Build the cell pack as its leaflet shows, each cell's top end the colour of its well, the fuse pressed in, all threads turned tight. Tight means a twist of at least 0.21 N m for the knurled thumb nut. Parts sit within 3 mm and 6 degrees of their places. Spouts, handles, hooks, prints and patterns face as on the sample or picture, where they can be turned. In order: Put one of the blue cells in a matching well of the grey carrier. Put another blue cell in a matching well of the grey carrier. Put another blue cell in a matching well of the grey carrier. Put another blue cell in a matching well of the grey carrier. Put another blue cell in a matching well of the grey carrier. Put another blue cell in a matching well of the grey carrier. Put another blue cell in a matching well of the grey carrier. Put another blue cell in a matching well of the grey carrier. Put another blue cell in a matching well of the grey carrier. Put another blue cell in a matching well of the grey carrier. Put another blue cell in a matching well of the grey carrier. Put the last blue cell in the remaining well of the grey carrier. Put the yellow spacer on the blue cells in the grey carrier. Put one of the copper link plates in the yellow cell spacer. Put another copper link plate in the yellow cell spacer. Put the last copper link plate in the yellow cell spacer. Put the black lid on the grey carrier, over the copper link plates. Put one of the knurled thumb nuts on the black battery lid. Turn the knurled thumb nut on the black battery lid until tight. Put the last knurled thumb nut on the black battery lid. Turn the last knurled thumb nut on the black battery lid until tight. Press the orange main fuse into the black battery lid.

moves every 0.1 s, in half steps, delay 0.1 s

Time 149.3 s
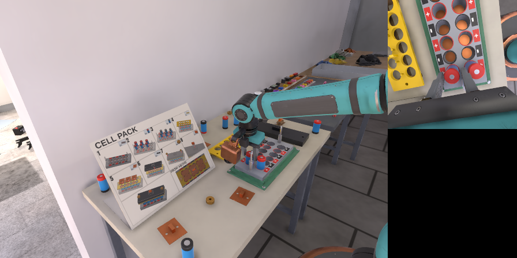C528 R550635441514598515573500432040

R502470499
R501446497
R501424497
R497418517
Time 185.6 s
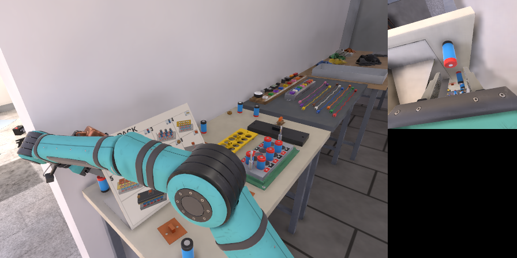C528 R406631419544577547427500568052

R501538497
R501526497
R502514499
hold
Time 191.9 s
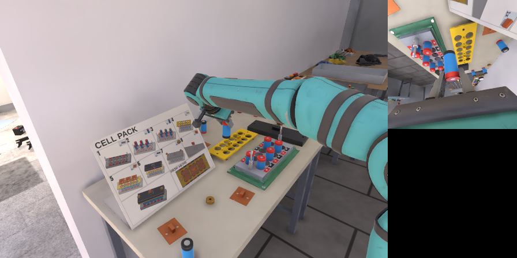C528 R530602450543577547427500568031

R625560523
R622558522
R615556521
R589550514
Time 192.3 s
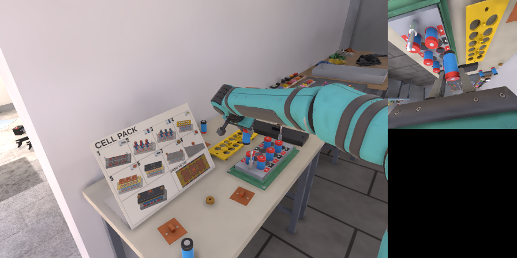C528 R552613454543577547427500568031

R558542509
R526524503
hold
hold
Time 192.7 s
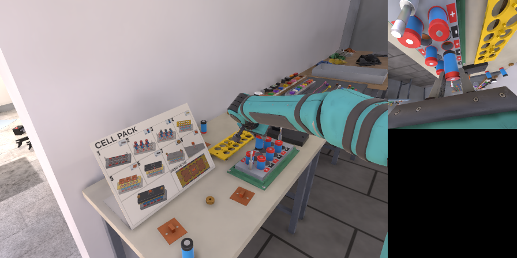C528 R564622456544577547427500568031

R501496497
hold
R501500497
R499514498
R499530498
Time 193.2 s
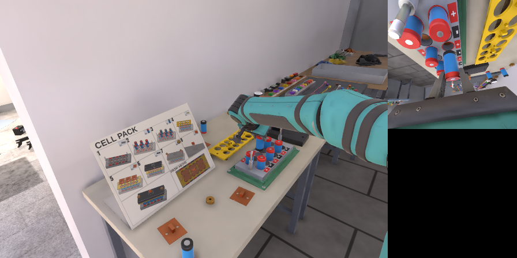C528 R564622456544577547427500568031

R499538498
R501534497
R500528496
R501526497
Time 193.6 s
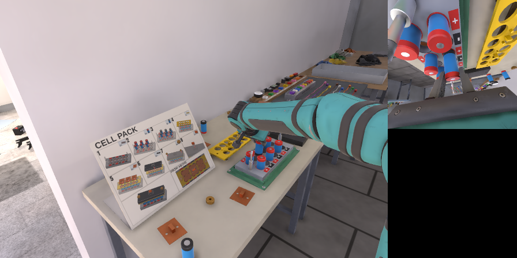C528 R564628456544577547427500568031

R501526497
R501524497
R501516497
hold
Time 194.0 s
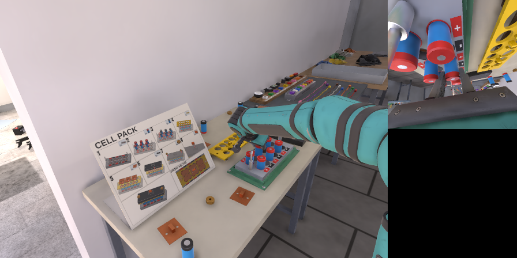C528 R564633456544577547427500568031

hold
hold
R501498497500500500510
R501498497500500500509
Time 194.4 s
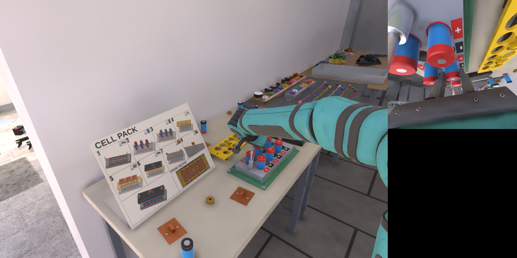C528 R564634456544577547427500568032

hold
hold
R501494497
R501476497
R502454499
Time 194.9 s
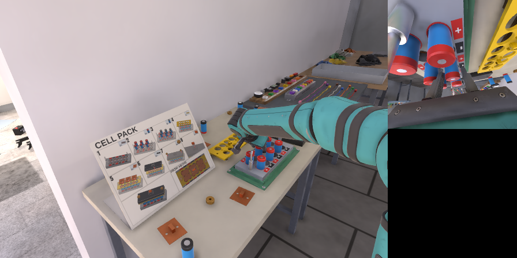C528 R564633456544577547427500568040

R503428510501498502500
R506416526
R515428562499496503500
R523450596496494502512
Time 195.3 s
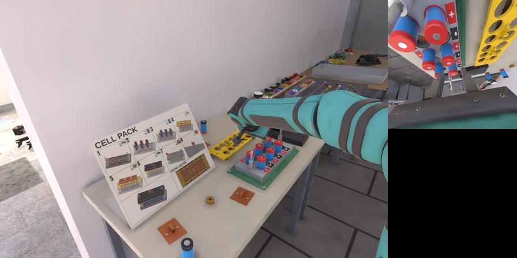C528 R564621460542577547426500567040

R530474624496492502500
R530484633496492502500
R530488634499492503500
R530490633499492503500
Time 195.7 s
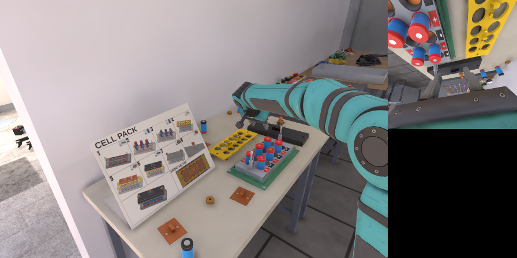C528 R569618479540579547423501564052

R530494634499492503500
R530494634499490503500
R529496635499490503500
R530496633497492504500
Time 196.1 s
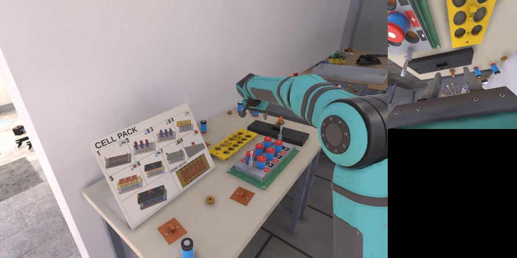C528 R575617505535581547420500560052

R530496633496492502500
R530498634498492501500
R530500634498492501500
R528502633499490503500
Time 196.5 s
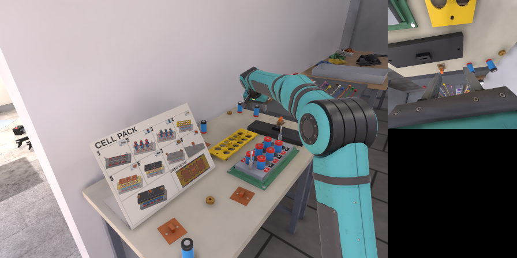C528 R580617528532582547417501556052

R530502633499490503500
R530504633499492503500
R530508633499492503500
R530514633496492502500
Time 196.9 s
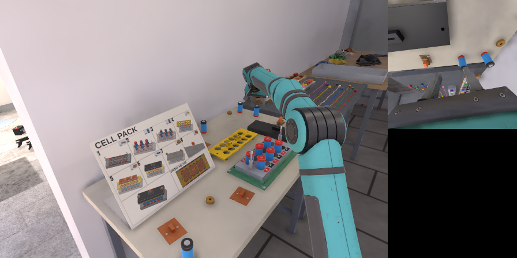C528 R585619551528584547414500552052

R529520622496492502500
R524524608498492501500
R517528581
R513530554501496502500
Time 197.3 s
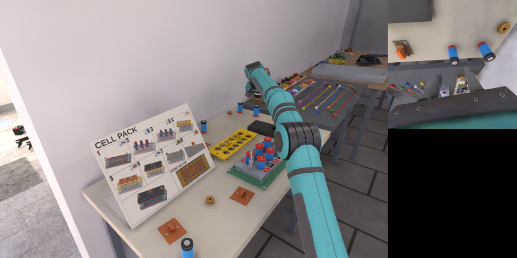C528 R589623571525585546412500548052

R506522526
R504510509
hold
R501496497
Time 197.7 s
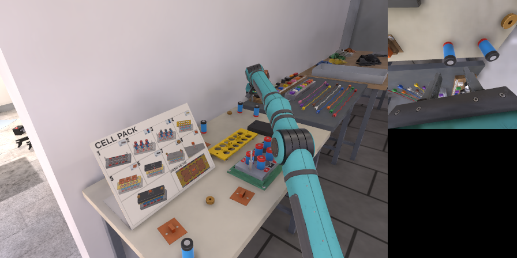C528 R590626575524585547412500547052

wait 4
R500496496
hold
hold
hold
